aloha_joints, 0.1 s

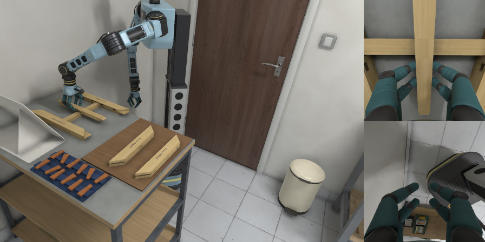R joints 22 32 -118 56 -162 20 130, 150 -281 572, 0 0 -100, -83 56 0, 20, tips 19 -18 131, 19 18 131, -19 18 131, -19 -18 131. L joints 80 35 -115 68 -86 59 79, 534 254 885, -1 1 -100, 71 71 0, 23, tips 19 20 131, 19 -20 131, -19 -20 131, -19 20 131. Torso joints 832. Base. Camera 340 1622 1634, -26 -81 -53, -96 26 8
[1.391, 0.607, -2.014, 1.181, -1.505, 1.023, 1.377, 0.21, 0.019, 0.020, 0.131, 0.019, -0.020, 0.131, -0.019, -0.020, 0.131, -0.019, 0.020, 0.131, 0.381, 0.554, -2.054, 0.984, -2.828, 0.343, 2.277, 0.18, 0.019, -0.018, 0.131, 0.019, 0.018, 0.131, -0.019, 0.018, 0.131, -0.019, -0.018, 0.131, 0.832, 0.000, 0.000, 0.000]

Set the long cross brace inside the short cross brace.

[1.387, 0.609, -2.015, 1.179, -1.507, 1.020, 1.374, 0.08, 0.019, 0.001, 0.124, 0.019, 0.010, 0.115, -0.019, 0.011, 0.116, -0.019, -0.008, 0.117, 0.381, 0.554, -2.054, 0.984, -2.828, 0.343, 2.277, 0.18, 0.019, -0.018, 0.131, 0.019, 0.018, 0.132, -0.019, 0.018, 0.132, -0.019, -0.018, 0.132, 0.832, 0.000, 0.000, 0.001]
